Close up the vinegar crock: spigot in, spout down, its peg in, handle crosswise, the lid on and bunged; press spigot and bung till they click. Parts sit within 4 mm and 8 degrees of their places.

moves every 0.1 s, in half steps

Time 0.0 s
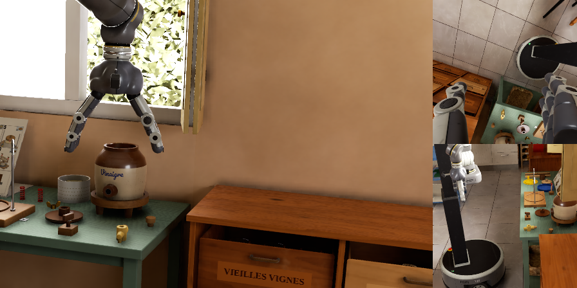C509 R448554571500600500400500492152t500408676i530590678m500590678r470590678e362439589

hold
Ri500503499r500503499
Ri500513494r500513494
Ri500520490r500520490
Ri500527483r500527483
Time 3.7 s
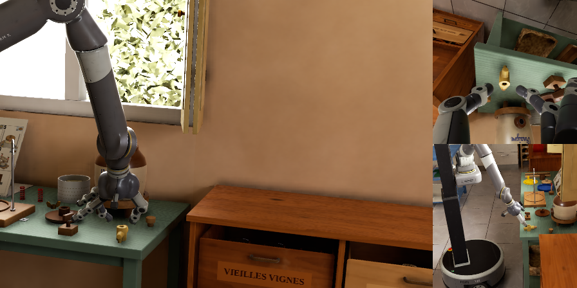C509 R438627672498587550400497502046t500464676i530623659m500533678r470623659e410478604

R502506504502500499500
hold
R500500500
hold
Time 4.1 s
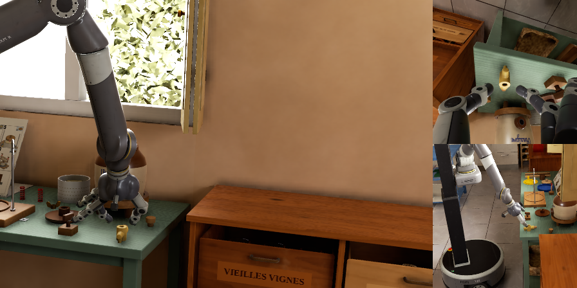C509 R438627673499587550400497502046t500464676i530623659m500534678r470623659e411479603

hold
R501502502t500501500i500502498r500502498
R500514509t500502500i500501499m500498500r500501499
R501528518t500505499i500499501m500492499r500499500
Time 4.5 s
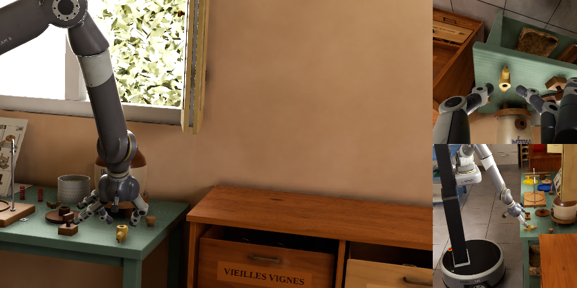C509 R438629674499587550400497502044t500465676i530622659m500533678r470622659e411481604

R501536522t500502500i500502498m500498500r500502498
R500538521t500505499i500500499m500494499r500501499
R499532519t500499501i500503497m500503501r500505496
R499524514i500505496
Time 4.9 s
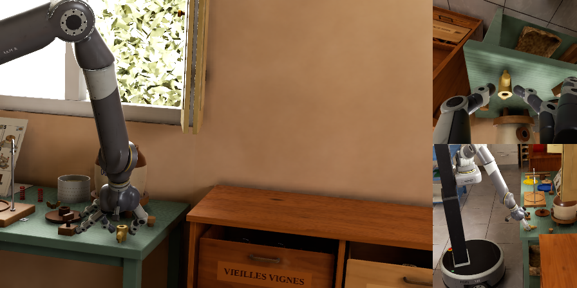C509 R438637678498587550400497502038t500468676i530620661m500529678r470622660e415488606

R500512509i500503497
Rt500499500i500504496r500502498
Ri500502498
Rt500505500m500495500
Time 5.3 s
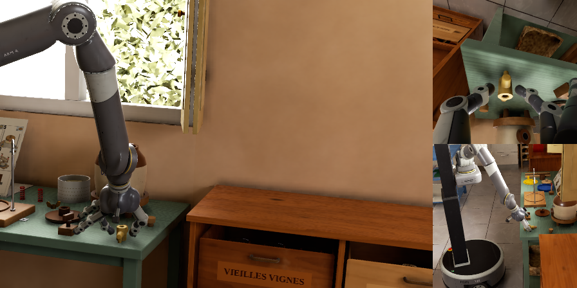C509 R438638679499587550400497502042t500467676i530624657m500532678r470624657e416490606

Rt500506500
Rm500495500
Rt500506500m500495500
Rt500506500m500495500
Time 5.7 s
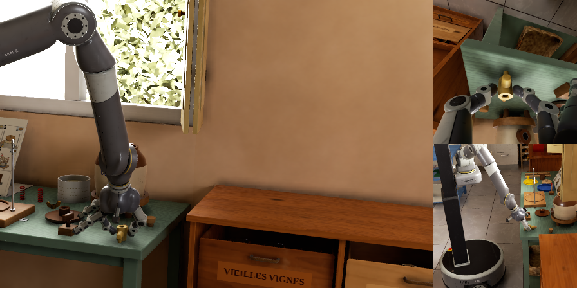C509 R438638679499587550400497502029t500474676i530625657m500525678r470625657e416490606

Rt500506500m500495500
Rt500501499m500498499
Rt500508497i500497503m500487495r500497503
Rt500515494i500493506m500475490r500493506
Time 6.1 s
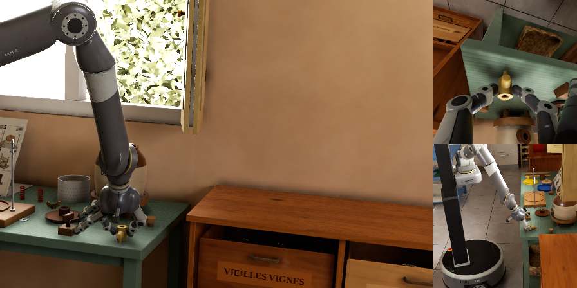C509 R438638679499587550400497502024t500476676i530624658m500523678r470623658e416490606

Rt500521491i500493506m500468486r500493506
Ri500492506r500492506
Rt500521492i500492506r500492506
Ri500492506r500492506
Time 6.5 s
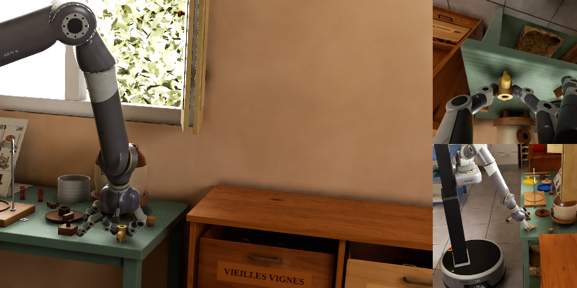C509 R438638679499587550400497502023t500477675i530614666m500522677r470613666e416490606

Ri500492505r500492505
Ri500492505r500492505
R500498500i500492505r500493504
R499486498i500492505r500493504
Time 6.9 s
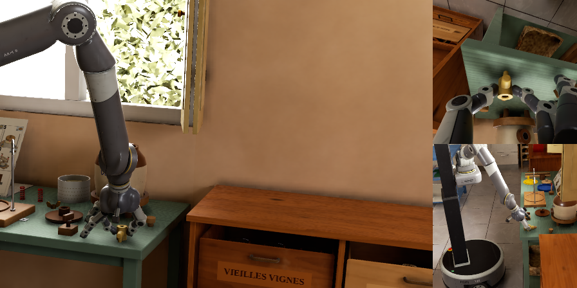C509 R438638679499587550400497502023t500477675i530604672m500522677r470604672e416490606

R495472498
R485454506502504499500i500496502r500495502
R474442519502506499500
R463434532503508501500r500496502e470448496
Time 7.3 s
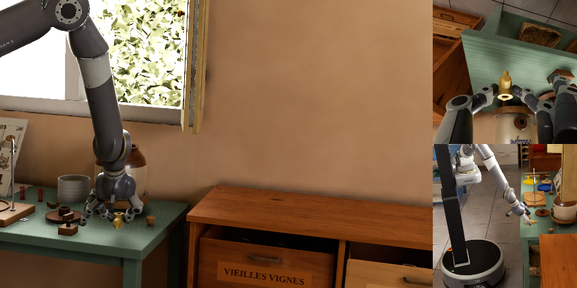C509 R434627682501586551400498505023t500477675i530599675m500522677r470598675e412482605

R455434543503512501500i500498501r500496502e475456488
R456454540501512502500e498484467
R457474534501510502500e525520441
R462480534503510501500e536540433
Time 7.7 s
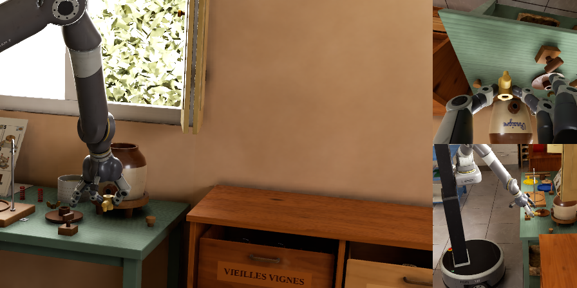C509 R425618690505586551401497514023t500477675i530597676m500522677r470595676e411479598

R460488540503510501500e542560443
R453502552503510501500e545576469
R459512559504508500500e536574499
R472514554504506498500e522554520
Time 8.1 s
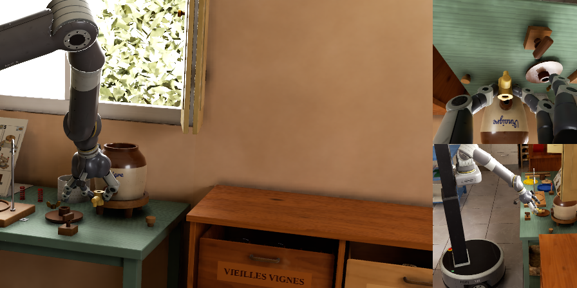C509 R416619701508585553402497521023t500477675i530597676m500522677r470595677e419492592

R483510541502504499500e510530527
R495504528e504516520
R500502516
R502500508
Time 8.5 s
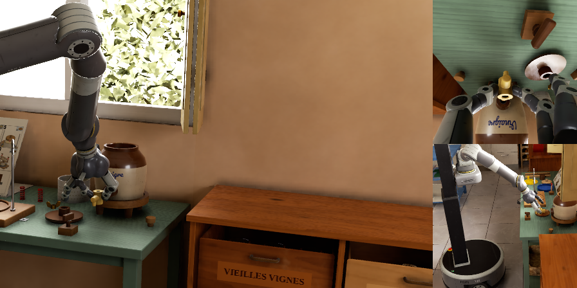C509 R415620707509584553403497522023t500477675i530597676m500522677r470595677e421497596

hold
hold
hold
R499500503
R501500506
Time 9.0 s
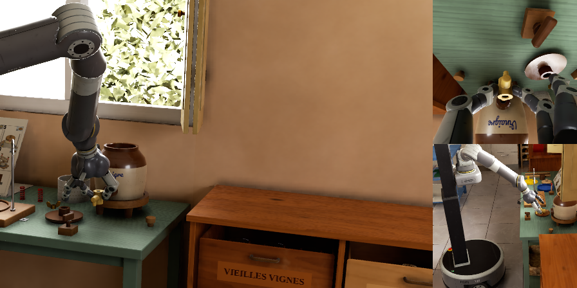C509 R415620707509584553403497522023t500477675i530597676m500522677r470595677e421497597

R502500508
R503500510
R503500510
R503500510
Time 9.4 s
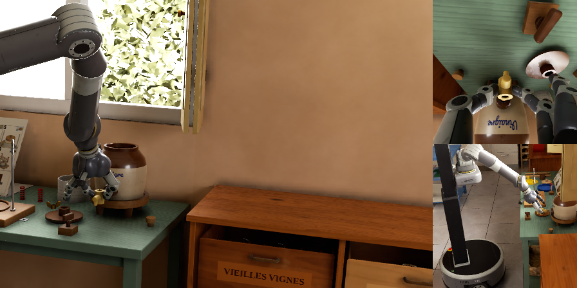C509 R416620710509584553402497522023t500477675i530597676m500522677r470595677e420497599

R502498508501502502500
R500498509
R501500511500500500500
R504500512
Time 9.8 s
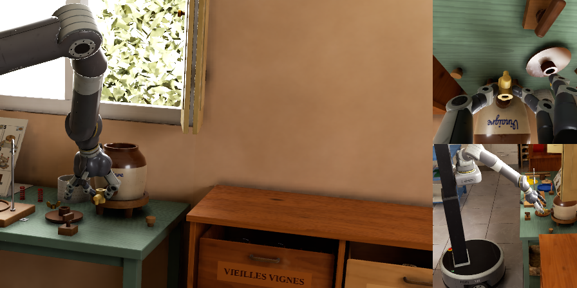C509 R416620712509584553403496522023t500477675i530597676m500522677r470595677e420497601

R504500512
R502500508
R502500508
R501498511
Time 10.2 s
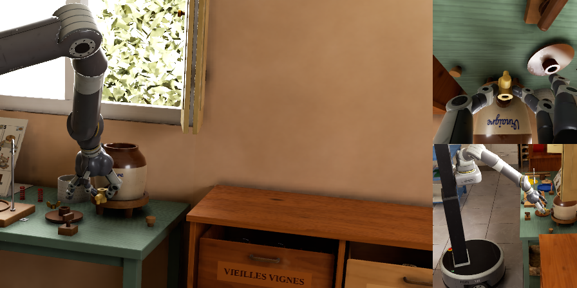C509 R417620714509584553403496522023t500477675i530597676m500522677r470595677e420497603

R502498512
R504500512
R503500510
R501498511
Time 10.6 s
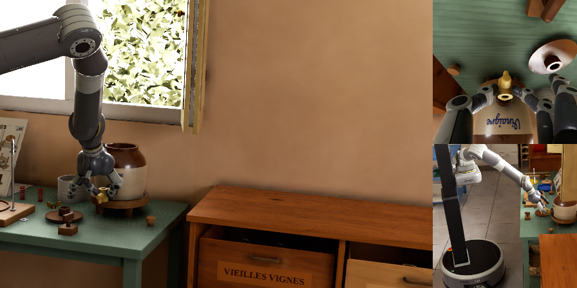C509 R417620716509584553403496522023t500477675i530597676m500522677r470595677e419497605

R501498511
R502500512
R502500512
R500500500
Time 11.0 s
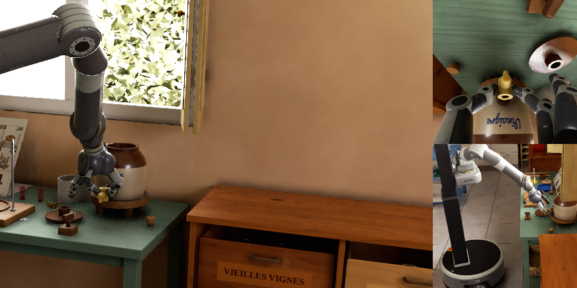C509 R418620717509585553403496522023t500477675i530597676m500522677r470595677e418496607

R499500498
hold
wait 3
R497500499t500516494m500475490
Rt500506498m500490497
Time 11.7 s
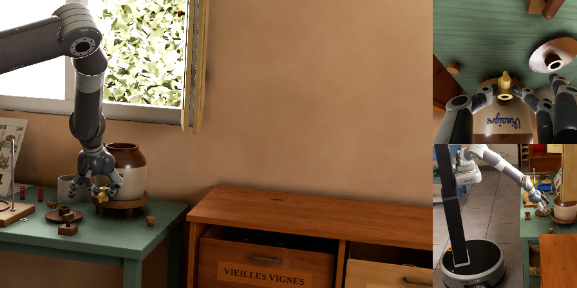C509 R417620717509584553403496522024t500475676i530597676m500523678r470595677e419496606

Rt500499500m500501500
R499500498t500498500m500502500
Rt500498500m500503500
Rt500497500m500504500
Rt500491500i500512493m500508500r500514493
Ri500520488r500517491
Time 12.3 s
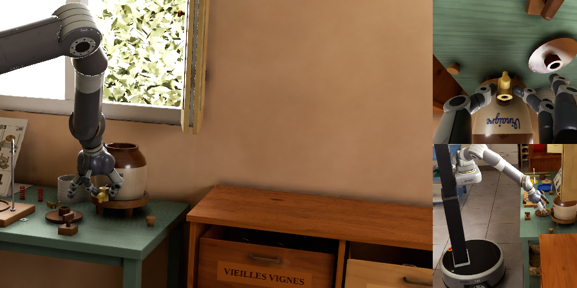C509 R417620717509584553403496522034t500471676i530599675m500528678r470598675e419496606

R500500500t500494500i500520487r500521487
R499498498t500497500i500513490m500503500r500517488
R499490494500498500500t500493500i500506495m500507500
R497478486500496500500t500493500i500508493m500507500r500507494
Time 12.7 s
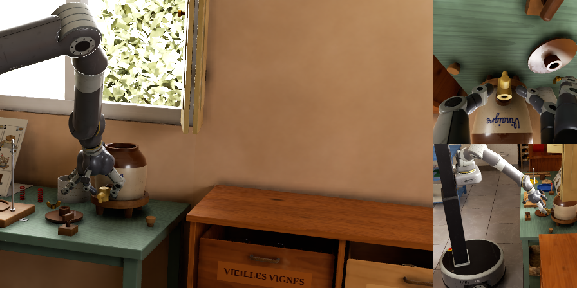C509 R417619716509584553402496522047t500464676i530617664m500534678r470620661e418495606

R498476479498488501500i500507493r500504496
R496478475498480501500i500505496e489468483
R497480477500476500500i500505496r500503497e506496460
R495486473500472500500i500503497r500505496e521522443
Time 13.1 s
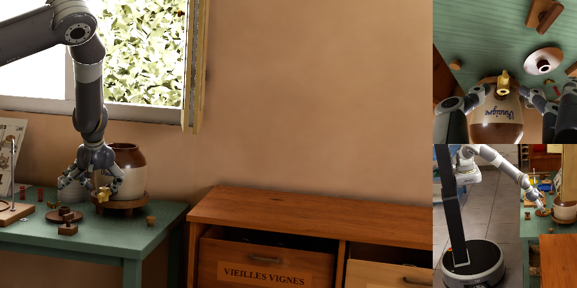C509 R416614711502585553401496509057t500459676i530622660m500539678r470621660e417489601

R495488473498470501500i500503497
R492490473498468501500r500503497
R491492471498464501500
R491492471500464500500
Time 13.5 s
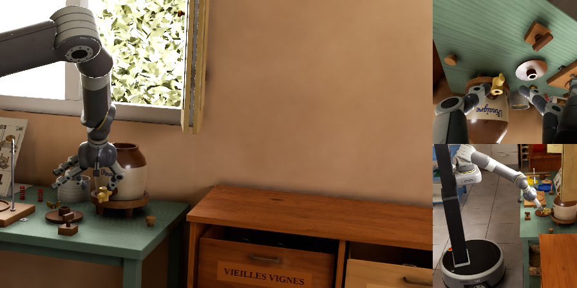C509 R414612705489585551401496485058t500459676i530624657m500539678r470625656e423500586

R491494471500464500500
R489498472498464501500
R489500472498464501500
R489502472500464500500
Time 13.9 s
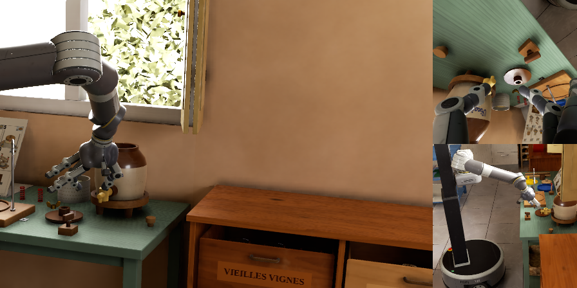C509 R412611698476586546409497459058t500459676i530625657m500539678r470625656e426512576

R488504473500464500500
R486508474498464501500
R488512474497464499500
R486514474499464498500
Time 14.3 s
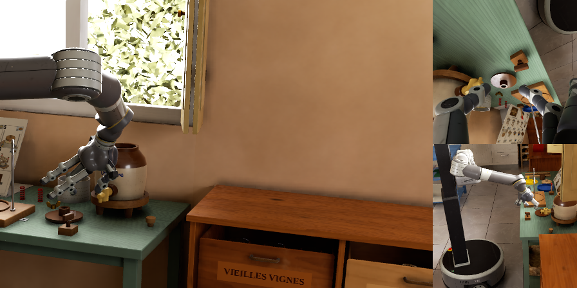C509 R409612692465586537424497435058t500459676i530625657m500539678r470625656e427520573

R484516475500464500500e504538503
R485522476498466501500
R484526479497468499500
R487526484499474498500
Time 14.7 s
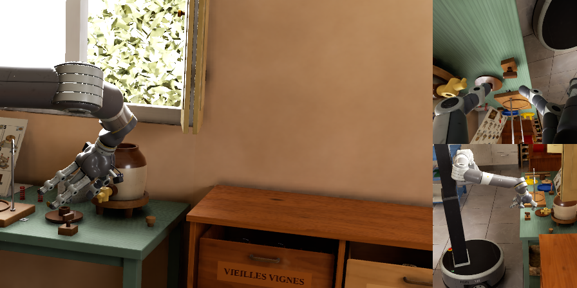C509 R405617686457586526443497418058t500459676i530625657m500539678r470625656e428527574

R488522491500480500500
R493516495500486500500
R496514500499490498500
hold
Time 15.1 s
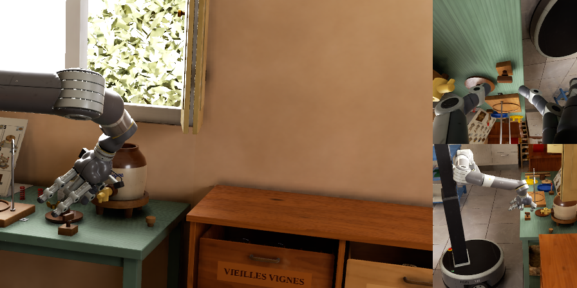C509 R403621685454586521454497411058t500459676i530625657m500539678r470625656e428530577

hold
hold
hold
R495510503t500501500m500499500r500499501
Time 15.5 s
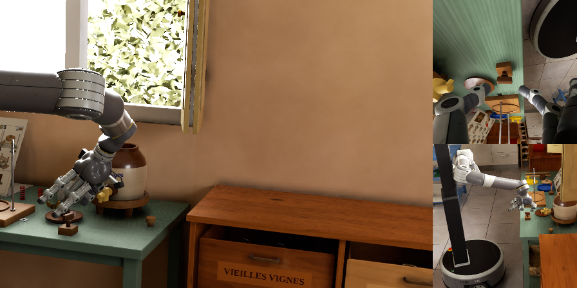C509 R403621685455587521454497411058t500459676i530625657m500539678r470625656e428530577

R489520506t500504499i500498502m500495499r500497502
R486528508t500502500i500501500m500498500r500500501
R484532509t500503500i500499501m500496500r500499501e499530507
R482532509t500500501i500500499m500501501r500502499e499532507
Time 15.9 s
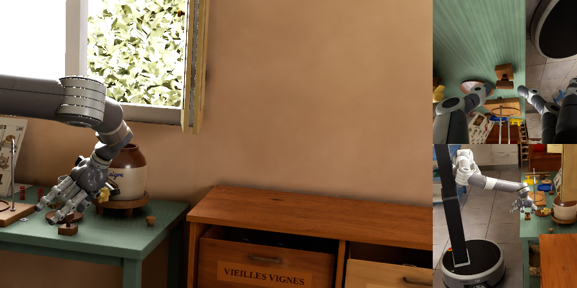C509 R400628687454587521454497411052t500461676i530624658m500536678r470624657e428534579

R484528509t500499500e499520512
R488520507i500504497e500510509
R493514504500500500500e500504504
R496508500i500504496
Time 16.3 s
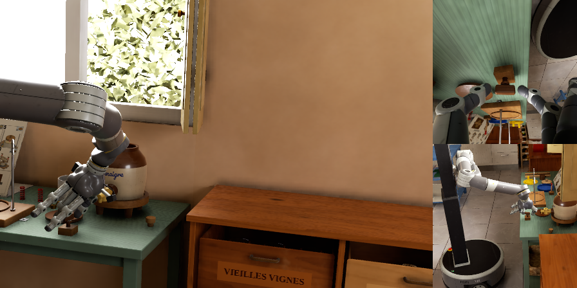C509 R398632688454587521454497411054t500460676i530624657m500537678r470625657e428537581

Ri500501499
hold
R500500500t500505500m500495500
hold
Rm500495500
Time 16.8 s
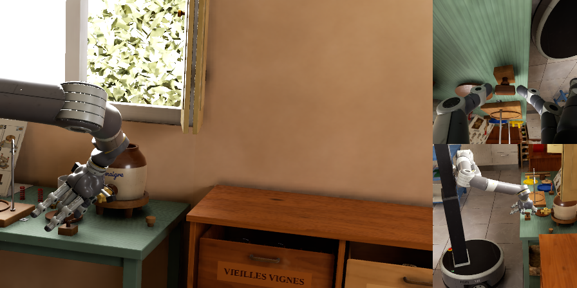C509 R398632688454587521454497411048t500463676i530625657m500534678r470625657e428537581

Rt500505500m500495500
Rt500505500m500495500
Rt500505500m500495500
Rt500501500m500499500
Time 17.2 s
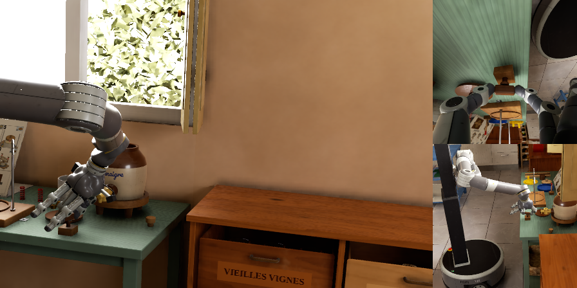C509 R398632688454587521454497411040t500467676i530625657m500530679r470625657e428537581

Rt500504499i500497502m500491497r500498501
Rt500509497i500493506m500483494r500494505
Rt500513496i500493506m500478493r500493506
Ri500492506m500480494r500492506
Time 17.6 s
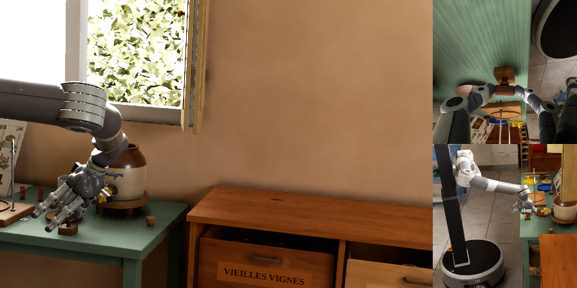C509 R398632688454587521454497411037t500468675i530619661m500528677r470620661e428537581

Rt500513496i500492506r500492506
Ri500492506r500492506
Ri500492505r500492505
Ri500492505m500480493r500492505
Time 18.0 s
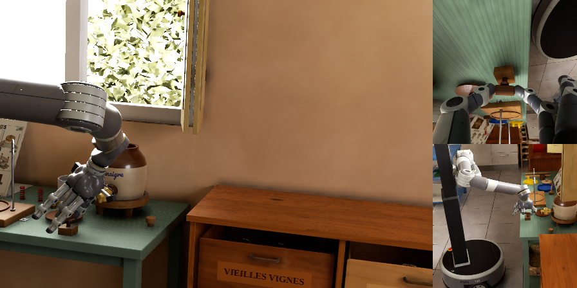C509 R398632688454587521454497411036t500468675i530610668m500528678r470610668e428537581

R500492500i500492505r500492505
R500476500i500492505r500492505
R501458502500504500500i500492504r500492504
R501448502500512500500
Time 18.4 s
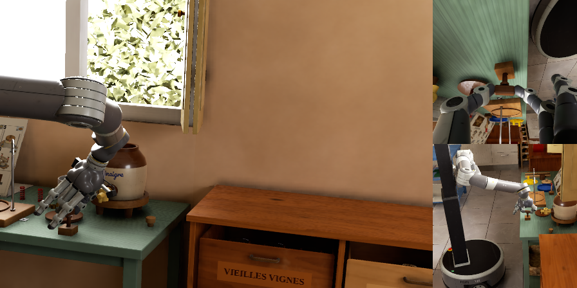C509 R398627688455587521453497412036t500468675i530600674m500528678r470600674e428534580

R504444507500522500500e499464478
R508446511501530502500i500497501r500497501e498462479
R511450517501534502500e497454481
R513454520500536500500e495448487
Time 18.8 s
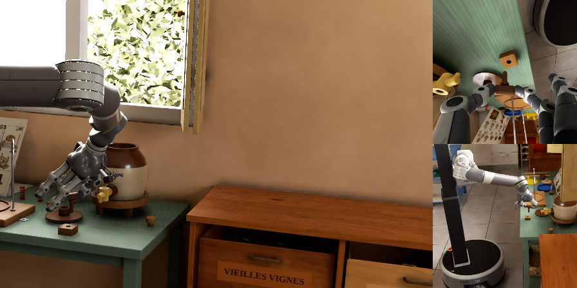C509 R400615691460586530436497424036t500468675i530595676m500528678r470596676e428524576

R514456522502536499500e494450489
R517458523502536499500e492446498
R518458525502538499500e489440501
R516460525500538500500e488440507
